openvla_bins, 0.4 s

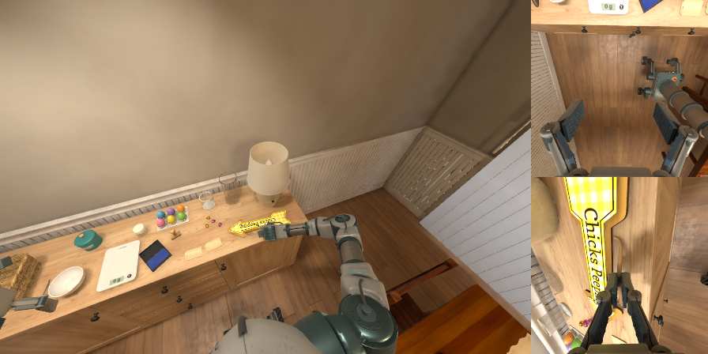R -11 315 1025, -17 26 95, 27 94 -21, 5. L -601 352 449, -1 70 71, 94 -24 25, 96. Base. Head -20 45. Camera 1045, 0 -71 -71

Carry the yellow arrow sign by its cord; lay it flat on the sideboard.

131 140 128 127 128 126 0 128 128 128 128 128 128 255 128 128 128 128 128
